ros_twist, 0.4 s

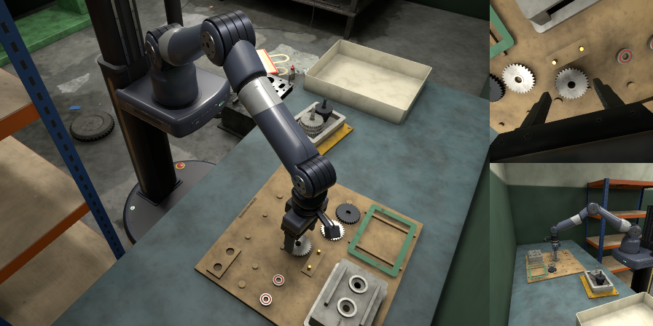R 646 -209 58, 0 0 -100, -14 -99 0, 76. Base. Camera 800 -662 811, -39 56 -73, 82 58 0

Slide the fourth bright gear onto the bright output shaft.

twist: {linear: {x: -0.001, y: 0.001, z: -0.057}, angular: {x: 0.00, y: 0.00, z: 0.00}}
gripper: {position: 0.076}
cmd_vel: {linear: {x: 0.000, y: 0.000}, angular: {z: 0.000}}
